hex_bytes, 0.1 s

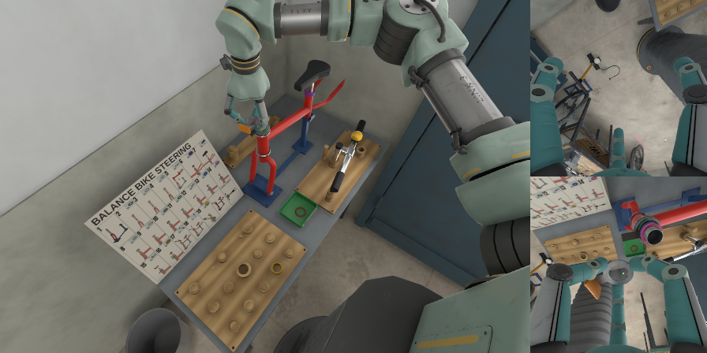R -49 482 504, 0 100 -1, 99 0 14, 34, tips 0 -24 146, 21 12 145, -23 12 146. L -305 303 -157, 0 100 0, 57 0 82, 142, tips 0 82 147, 71 -41 147, -71 -41 147. Base. Camera 897, -3 82 57, 100 3 0

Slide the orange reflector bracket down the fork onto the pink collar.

8A585F80B7F18117CDDDE8007EA80D82081481A7DF81380F8028067FF800800800000800800800800800800800800800800800800
